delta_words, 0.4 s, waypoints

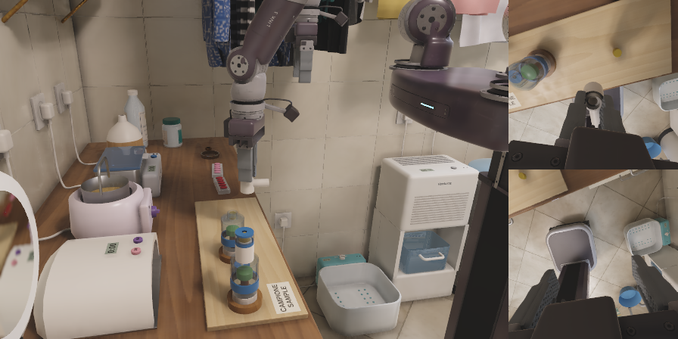R 119 116 966, 0 100 0, -3 0 100, 94. L -12 292 739, 0 100 0, 27 0 96, 21. Camera 1236, 0 36 93, 100 -1 0

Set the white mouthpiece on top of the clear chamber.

R right 0 L left 8 up 13 near 33 ccw 26 close 10
